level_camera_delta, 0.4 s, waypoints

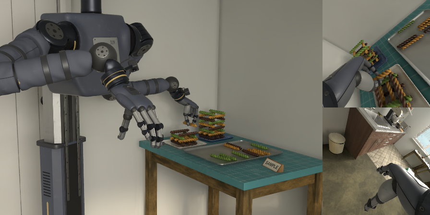R -51 257 1095, 0 100 0, 82 0 -57, 96, tips 15 -12 123, 21 106 124, 4 106 125, -13 107 122, -28 104 102. L 146 437 2189, 1 100 0, -84 1 -54, 3, tips 15 -34 124, 16 -58 125, 7 -45 63, -10 -43 56, -22 -42 51. Base. Camera 541, 0 16 99, 100 0 0

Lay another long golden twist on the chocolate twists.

R500500500 L500524499500500500497t501494498i501506498m500500500r500500500l500500500 B500500500
